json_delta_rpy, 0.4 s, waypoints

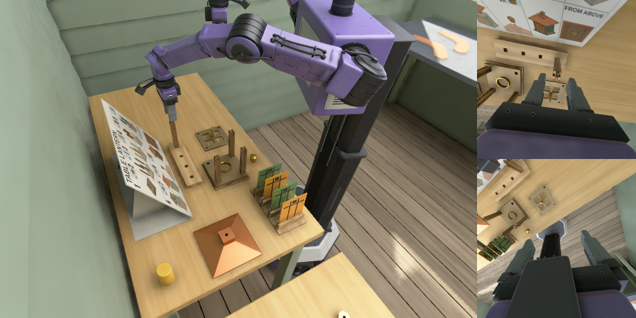R 395 -154 390, 0 0 -100, 0 -100 0, 94. L 588 -23 186, 0 0 -100, 37 -93 0, 42. Base. Camera 428 821 806, -8 -69 -72, -100 9 2

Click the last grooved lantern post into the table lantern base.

{"right": {"position": {"x": 0.1, "y": 0.0, "z": -0.1}}, "left": {"position": {"x": 2.0, "y": 0.7, "z": -49.9}, "rotation": {"roll": 0.0, "pitch": -0.1, "yaw": 0.0}}, "base": {"forward": 0.2, "left": 0.0, "turn_left": 0.0}}
